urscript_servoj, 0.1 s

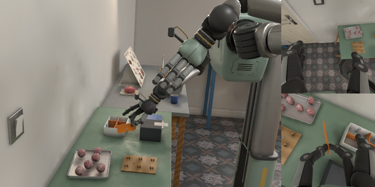R joints 2 45 -49 123 3 -60 129, 458 -149 109, 62 13 -77, 35 -93 13, 0, tips 0 -7 143, 23 79 145, 0 6 146, -23 87 141. L joints 68 121 -40 142 -64 14 -157, 379 437 495, 60 -5 -80, -22 -97 -11, 126, tips 0 76 145, 23 -74 147, 0 -74 147, -23 -74 147. Torso joints 930. Base. Camera 492 1367 754, -4 -95 -31, -100 3 5
servoj([0.0298, 0.7916, -0.8564, 2.1395, 0.0491, -1.0504, 2.2514]) # right
rq_move(255) # right
set_thumb([0.000, -0.007, 0.143]) # right
set_index([0.023, 0.079, 0.145]) # right
set_middle([0.000, 0.006, 0.146]) # right
set_ring([-0.023, 0.087, 0.141]) # right
servoj([1.1856, 2.1150, -0.7056, 2.4864, -1.1176, 0.2429, -2.7406]) # left
rq_move(0) # left
set_thumb([0.000, 0.076, 0.145]) # left
set_index([0.023, -0.074, 0.147]) # left
set_middle([0.000, -0.074, 0.147]) # left
set_ring([-0.023, -0.074, 0.147]) # left
set_torso([0.930])
set_base([0.000, 0.000, 0.0000])

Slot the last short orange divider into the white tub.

servoj([0.0419, 0.7793, -0.8753, 2.1141, 0.2255, -1.1163, 2.2270]) # right
set_thumb([0.000, 0.021, 0.125]) # right
set_index([0.023, 0.077, 0.145]) # right
set_middle([0.000, -0.037, 0.110]) # right
set_base([0.000, 0.000, 0.0002])
